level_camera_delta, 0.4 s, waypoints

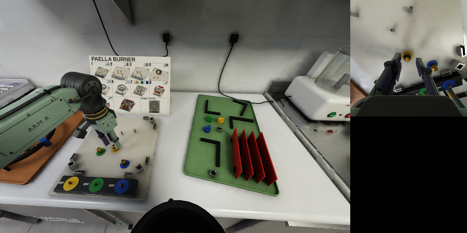R -246 422 306, 0 100 0, 88 0 -48, 36. Base. Head 3 43. Camera 488, 0 68 73, 100 0 0

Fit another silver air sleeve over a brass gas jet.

R651493539500499500500 B500500500 E501500
